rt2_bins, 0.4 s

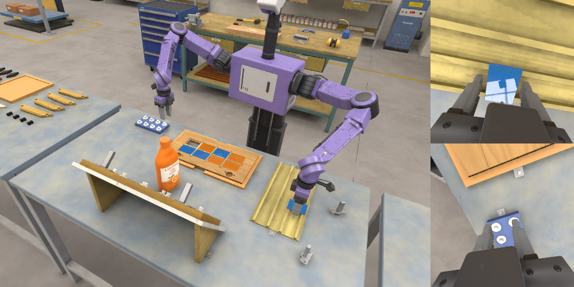R 438 -349 107, 0 0 -100, 100 -1 0, 35. L 511 427 27, 0 0 -100, -99 -16 0, 67. Base. Camera 1292 537 865, -66 -44 -61, -58 82 4

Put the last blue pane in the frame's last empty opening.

0 128 128 128 128 128 128 161 128 128 128 128 128 128 131 128 128 128
